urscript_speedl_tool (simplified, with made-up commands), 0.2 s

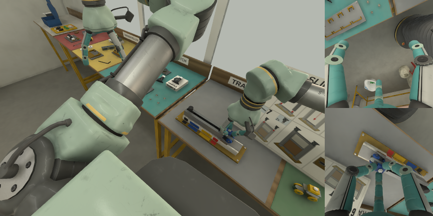R 259 432 280, 0 100 1, -72 -1 69, 17, tips 0 -14 146, 16 9 146, -15 9 147. L -185 223 454, 0 100 0, 80 0 -61, 142, tips 0 82 147, 71 -41 147, -71 -41 147. Base. Camera 1325, 0 73 68, 100 0 0

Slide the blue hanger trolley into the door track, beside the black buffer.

right: speedl(in_tool([0.000, 0.163, 0.001, 0.00, 0.00, 0.00]), a=5)
right: rq_move(251)
right: set_thumb([0.000, -0.006, 0.000])
right: set_index([0.000, 0.000, 0.000])
right: set_middle([0.000, 0.000, 0.000])
left: speedl(in_tool([0.000, 0.000, 0.000, 0.00, 0.00, 0.00]), a=5)
left: rq_move(0)
left: set_thumb([0.000, 0.000, 0.000])
left: set_index([0.000, 0.000, 0.000])
left: set_middle([0.000, 0.000, 0.000])
set_base([0.000, 0.000, 0.00])
